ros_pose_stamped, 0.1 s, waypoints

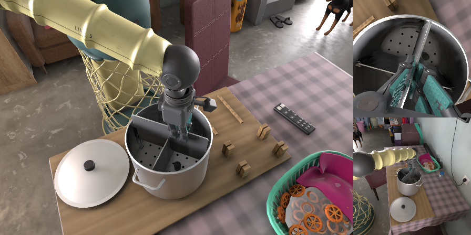R 801 -232 231, 0 1 -100, 47 -88 -1, 3. Camera 1077 -457 755, -49 38 -79, 64 77 -2
pose: {position: {x: 0.8014, y: -0.2315, z: 0.2309}, orientation: {x: -0.970, y: -0.241, z: -0.001, w: 0.006}}
gripper: {position: 0.0028}

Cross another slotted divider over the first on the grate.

pose: {position: {x: 0.8010, y: -0.2317, z: 0.1908}, orientation: {x: -0.970, y: -0.242, z: 0.000, w: 0.002}}
gripper: {position: 0.0002}
